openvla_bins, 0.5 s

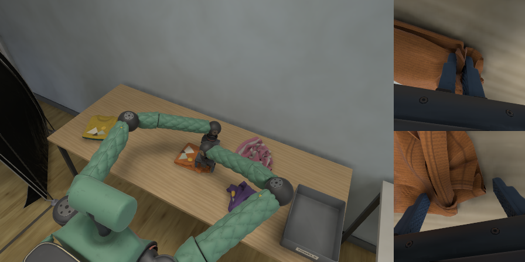R 46 228 1637, -6 62 79, 95 29 -16, 93. L 72 141 1729, -15 76 63, 90 38 -24, 10. Base. Camera 1332, 1 -72 -70

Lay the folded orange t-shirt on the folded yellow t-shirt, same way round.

128 130 131 128 128 128 216 128 128 128 128 128 128 14 128 128 128
